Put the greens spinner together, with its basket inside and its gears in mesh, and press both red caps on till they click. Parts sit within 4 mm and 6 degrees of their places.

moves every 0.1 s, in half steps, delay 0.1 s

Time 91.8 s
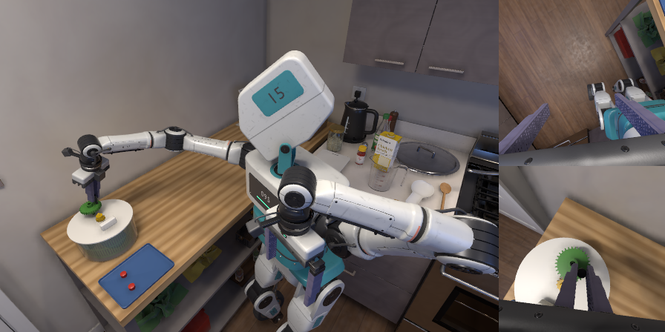C535 R343684458468594510530500595017e422639495 L520649348500600500446500584128e591600332

R500528500
R500528500
R500522500
R500516500500498500500
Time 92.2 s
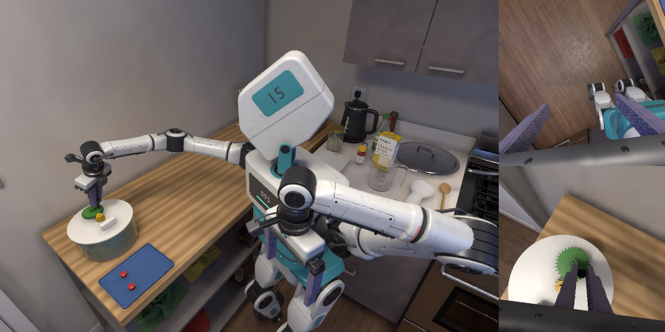C535 R343690458468594510530500595017e422642497 L520649348500600500446500584128e591600332

hold
hold
R500502500500500500520
hold
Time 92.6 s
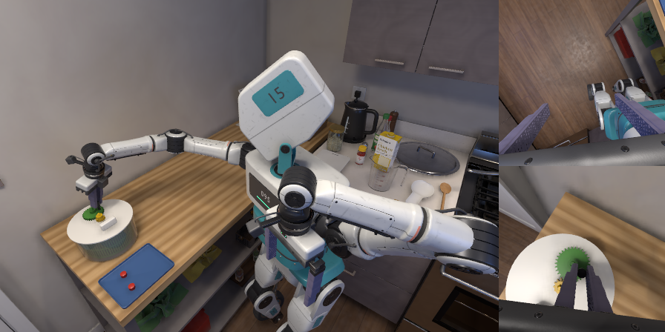C535 R343691458468594510529500596017e422643498 L520649348500600500446500584128e591600332

hold
hold
R500498500
R500486500
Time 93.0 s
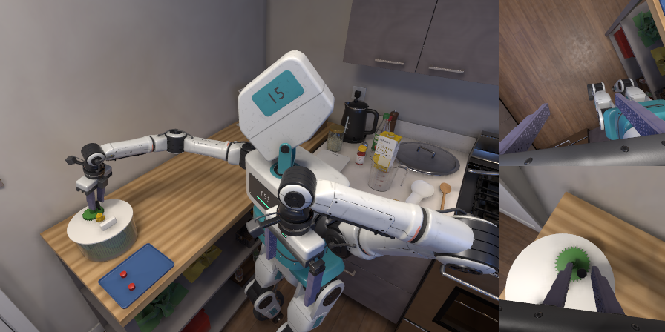C535 R343691458468594510529500596037e422643498 L520649348500600500446500584128e591600332

R501472498
R506450490
R513436480500502500509
R531446454e504468478
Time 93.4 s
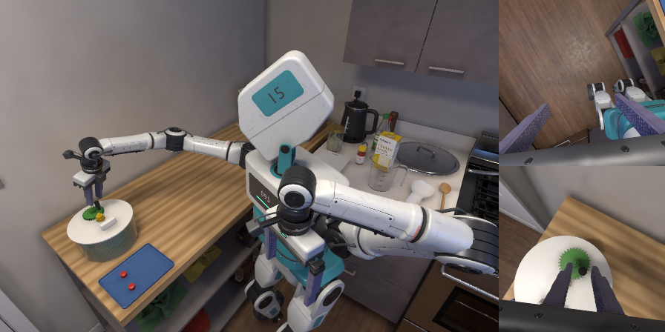C535 R344683457468594510529500596037e422640496 L520649348500600500446500584128e591600332

R547468429500502500500
R555490419
R557510414500502500500
R556526416
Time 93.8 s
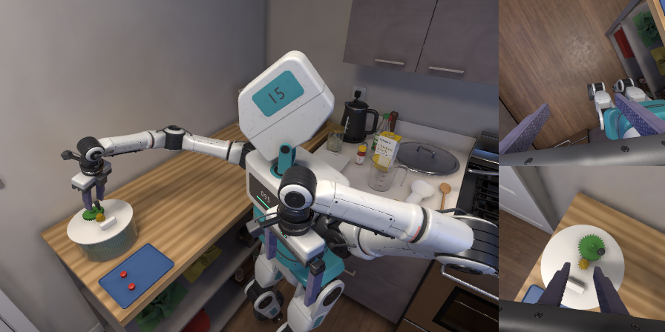C535 R354677441468594510531500595046e422635491 L521649348500600500446500584128e591600332

R555532419500502500500
R553542421
R552550424499502498500
R547558429
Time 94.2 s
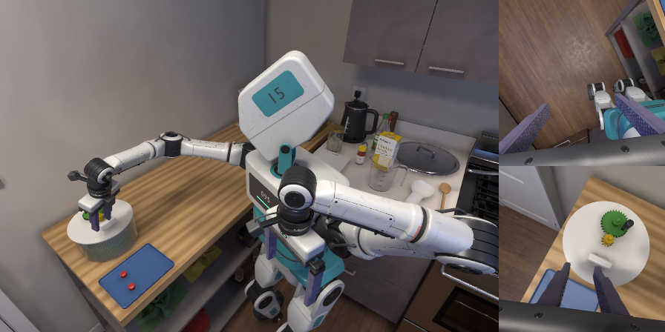C535 R366686423467594511532500595046e421638483 L521649348500600500446500584128e591600332

R544566434
R539576444500502500500
R532582452
R524582465
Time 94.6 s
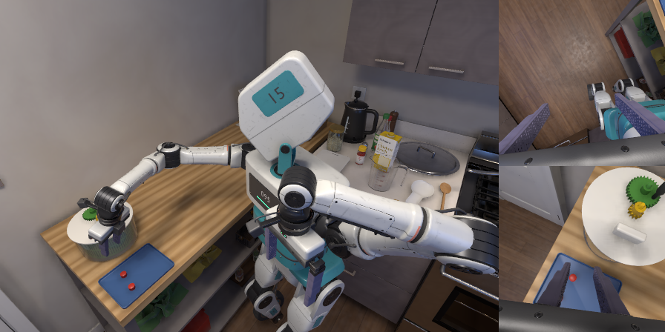C535 R376701409468594512534499594046e421644473 L521649348500600500446500584128e591600332

R515576477498502501500
R506556490
R503534497
R500516500
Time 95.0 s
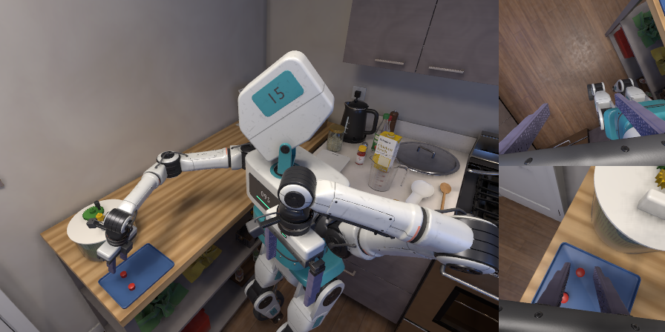C535 R379716405468594512535500594046e421651469 L520649348500600500446500584128e591600332

R500504500
hold
hold
hold
R500514500
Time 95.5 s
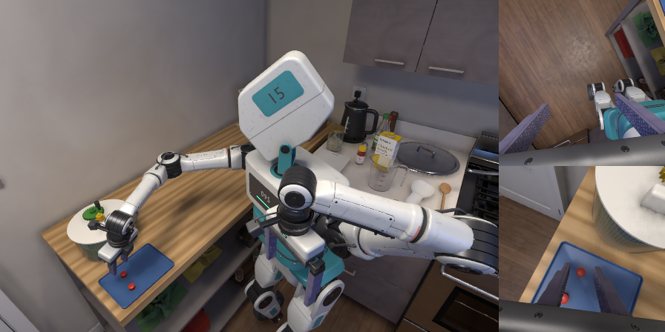C535 R379717405468594512535500594046e421652469 L520649348500600500446500584128e591600332

R500528500
R500542500
R498548501
R499540502502500499500
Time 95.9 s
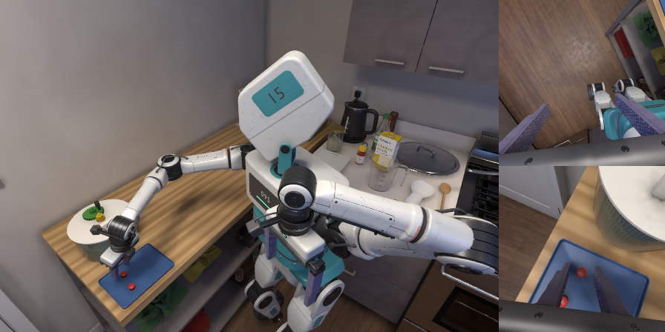C535 R379724405468594512535500594046e421655469 L520649348500600500446500584128e591600332

R500526500
R502514499
hold
hold
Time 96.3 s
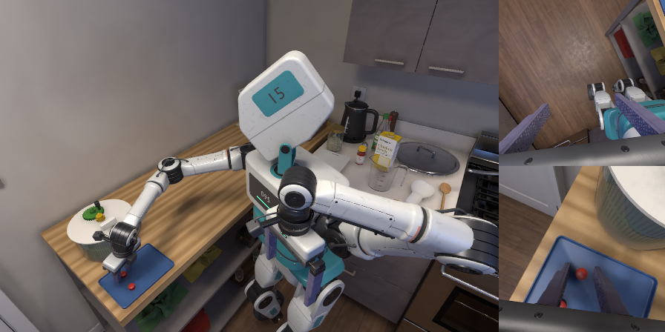C535 R379729405468594512535499594046e421658468 L521649348500600500446500584128e591600332

R500500500500500500460
R500500500500500500460
R500500500500500500460
R500500500500500500467
hold
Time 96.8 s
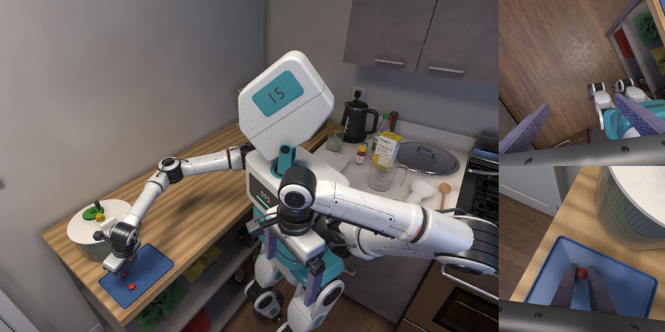C535 R379729405468594512535500594021e421658469 L520649348500600500446500584128e591600332

hold
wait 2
R500486500
R498470501
R497444503
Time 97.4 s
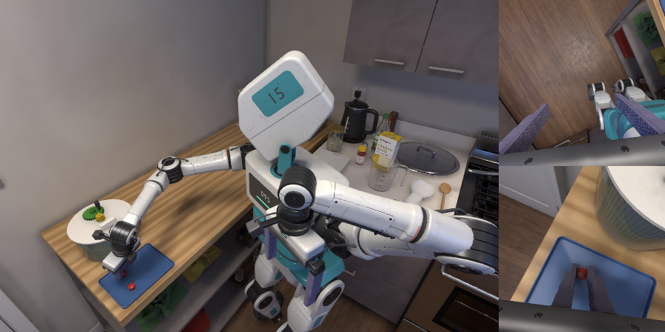C535 R379727405468594512535500594021e421657469 L520649348500600500446500584128e591600332

R496420507e498456509 Le500500500
R490404517
R485400527
R477406537
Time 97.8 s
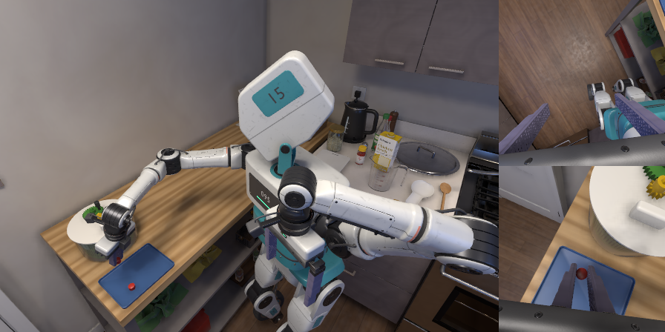C535 R377709408468594512534500594021e421649471 L521649348500600500446500584128e591600332

R468412550
R460426565
R454438575
R450454582
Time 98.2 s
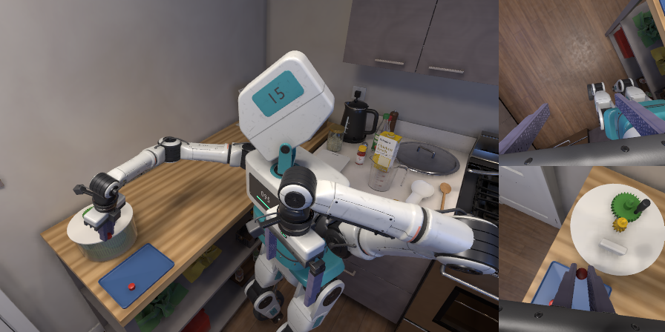C535 R369690420468594512535500594021e421641478 L521649348500600500446500584128e591600332

R446466583
R447478581
R452488575
R465496555
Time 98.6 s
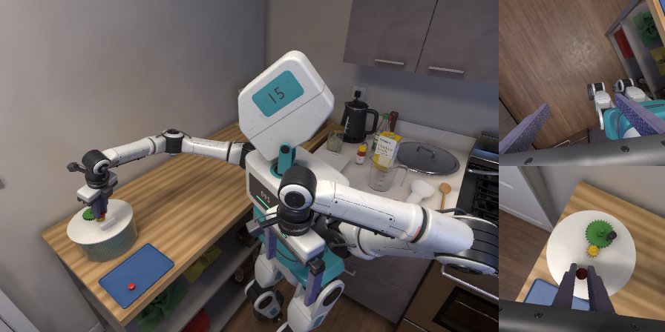C535 R358683438468594512535500594021e421638489 L520649348500600500446500584128e591600332

R480498532
R491498513
R497500503
hold
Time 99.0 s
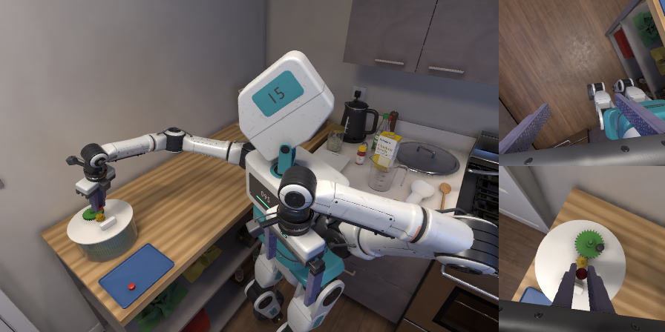C535 R354683445468594512535500594021e422638493 L520649348500600500446500584128e591600332

hold
R489500505
R477502508
R475508509
R479514508
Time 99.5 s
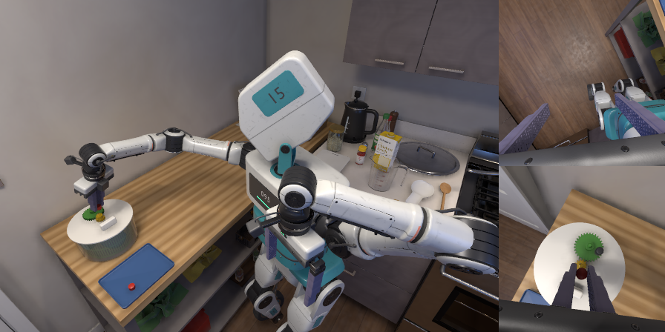C535 R351683446468594512535499594021e422638491 L521649348500600500446500584128e591600332

R487524506
R496532501
R500530500
R500524500
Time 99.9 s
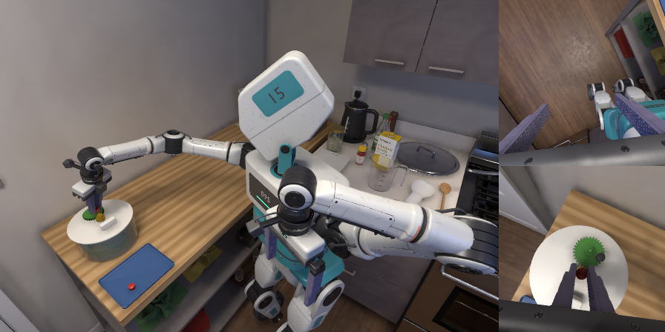C535 R348688447468594512535499594021e421641491 L520649348500600500446500584128e591600332

R500522500
R500520500
R500520500
R500524500
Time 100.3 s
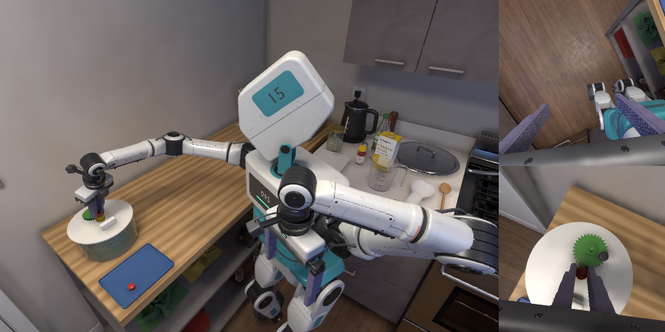C535 R348693447468594512535500594021e421643492 L521649348500600500446500584128e591600332

R500532500
R500536500
hold
R500534500
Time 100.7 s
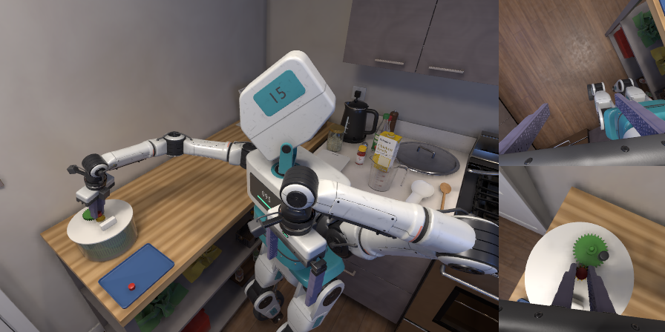C535 R348693447466593512535500594021e421643493 L521649348500600500446500584128e591600332

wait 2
R500522500
R500512500
R500506500
R500502500499500498511
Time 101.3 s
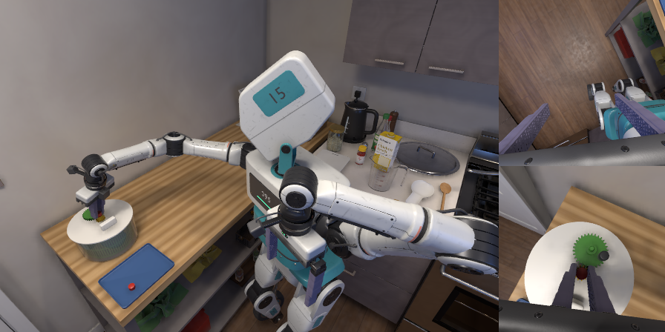C535 R348694447467594512535500594021e421643493 L521649348500600500446500584128e591600332

R500500500
hold
hold
hold
hold
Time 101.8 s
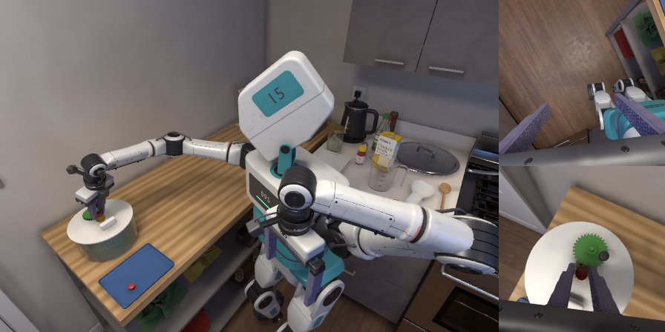C535 R348694447467594512535500594032e421643493 L520649348500600500446500584128e591600332

R500498500
R500488500
R501472498
R512454484500496500500
R526446466500494500514
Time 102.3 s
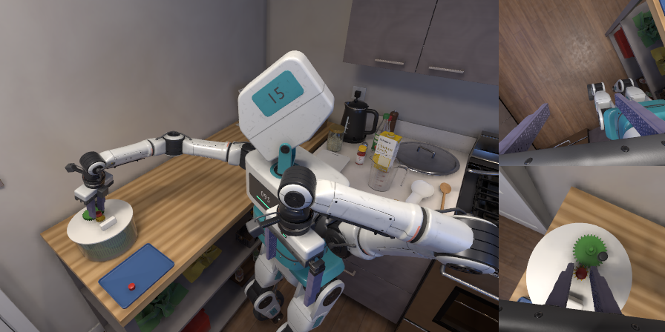C535 R348691447468594512535500594032e421642492 L520649348500600500446500584128e591600332

R544470442499492498500
R560502424499490498500e498492476
R564526416502490499500e500500477
R563536419500490500500
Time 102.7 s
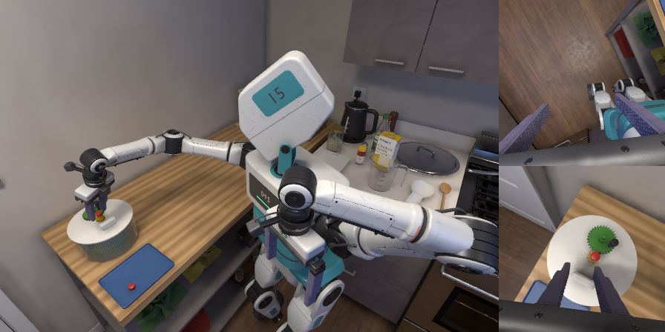C535 R358684435468594510529500596046e421638488 L521649348500600500446500584128e591600332

R561544421499490498500
R560546422499490498500
R560550424500490500500
R559554426498490501500
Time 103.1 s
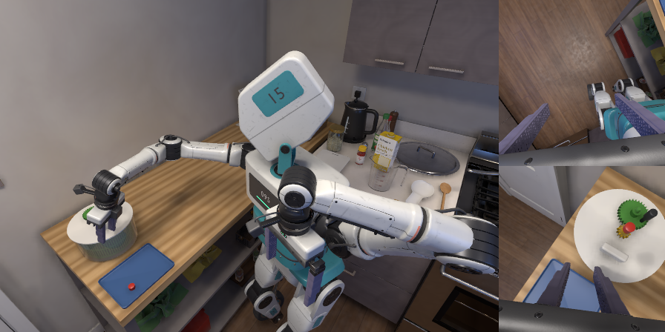C535 R371693417467594508521499598046e421641481 L520649348500600500446500584128e591600332

R557558427498490499500
R553560430499490498500
R547562437500490500500
R540560450500492500500
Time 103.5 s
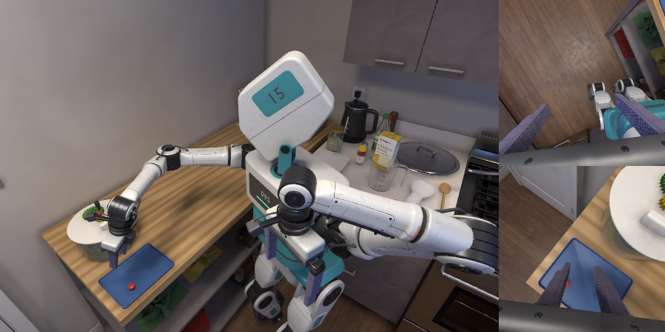C535 R384706400466594505514500599046e421647471 L520649348500600500446500584128e591600332

R526546466498494501500
R512530484
R505516495
hold
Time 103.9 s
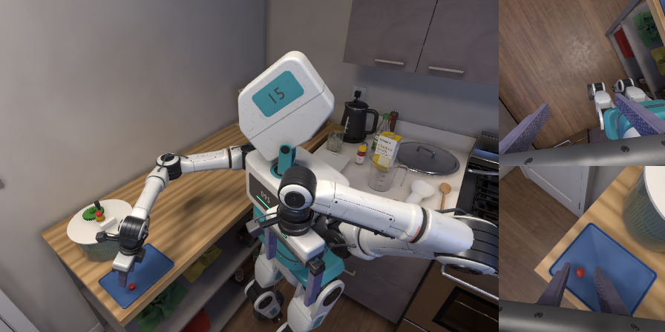C535 R390716393466594503509500600046e422652465 L520649348500600500446500584128e591600332

hold
R500512500
R500528500
R498542501
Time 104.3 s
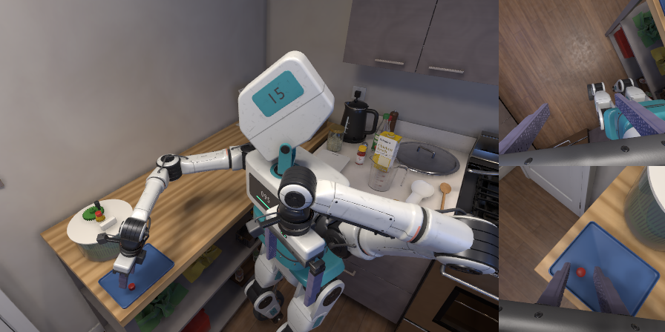C535 R391718392466594503509500600046e422652465 L521649348500600500446500584128e591600332

R500546500500498500500
R500540500
R500526500
R500512500
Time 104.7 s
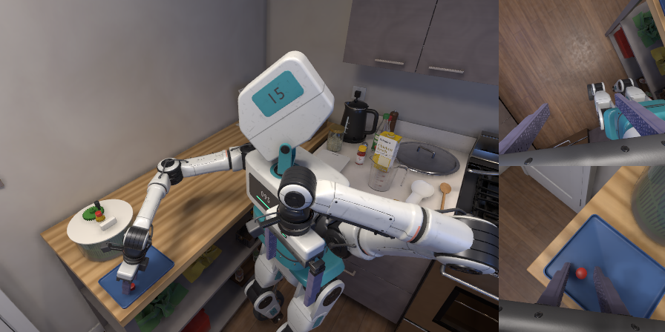C535 R390727392466594503509500600046e422657465 L520649348500600500446500584128e591600332

R500504500
hold
R500500500500500500460
R500500500500500500460
R500500500500500500460
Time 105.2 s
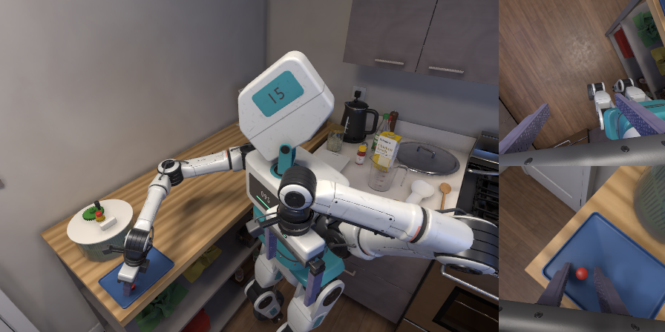C535 R390729392466594503509500600046e422658465 L520649348500600500446500584128e591600332

hold
R500500500500500500471
hold
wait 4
R500488500
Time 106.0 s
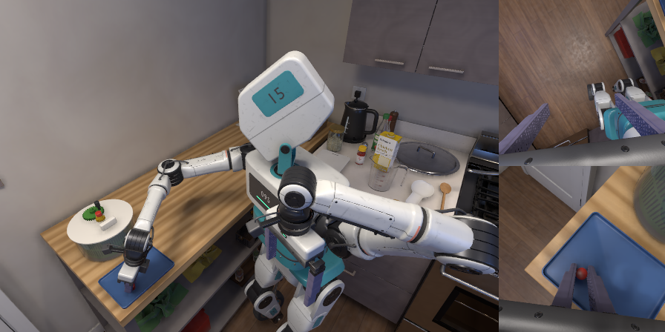C535 R390729392466594503509500600021e422658465 L520649348500600500446500584128e591600332

R499474502
R495450505501494498500
R491432513501486498500
R480420526499482498500
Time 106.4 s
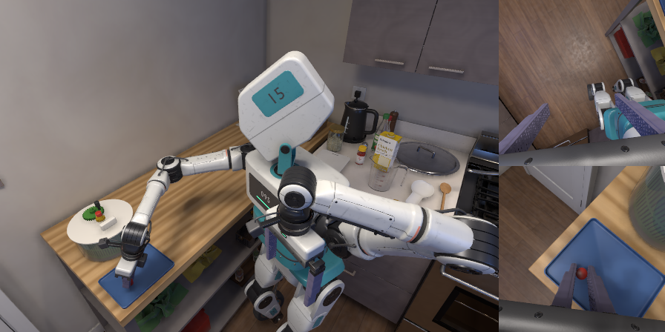C535 R390721393466594502505500600021e422655466 L520649348500600500446500584128e591600332

R470420541499480498500
R460424552499478498500
R456432558501480498500
R453440563501480498500
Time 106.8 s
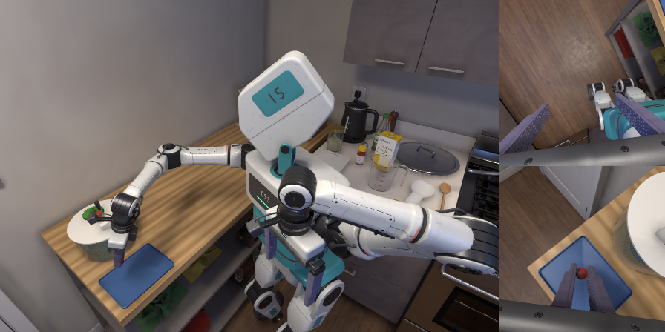C535 R382703403468595496489500599021e420647477 L520649348500600500446500584128e591600332

R450448568500480500500e502478562
R447452570500480500500e506480561
R447456570500478500500
R445462573500478500500
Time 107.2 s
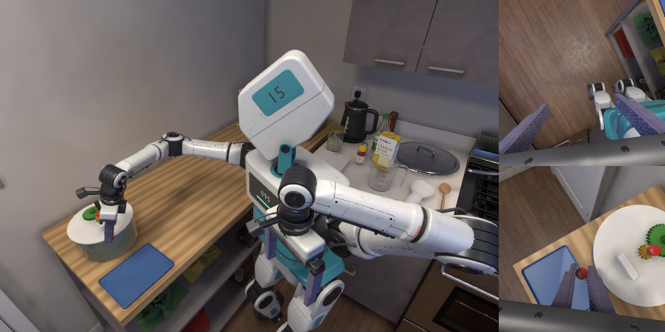C535 R371692418469595491473500596021e421642490 L521649348500600500446500584128e591600332

R444464575501480502500
R444466575501480502500
R444470575501480502500
R442478576501480502500
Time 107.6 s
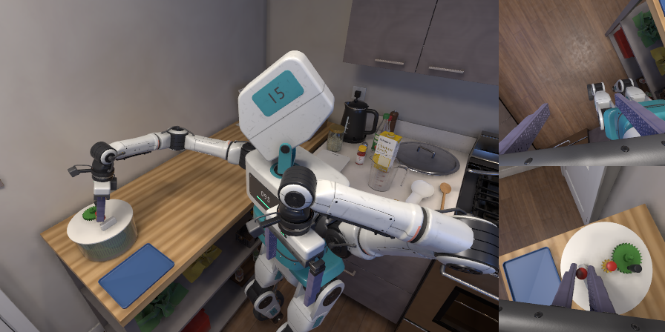C535 R359684435471595486458501591021e423641500 L521649348500600500446500584128e591600332

R440482578501480502500
R445490573499480502500
R455500562499482504500
R469510539501488504500
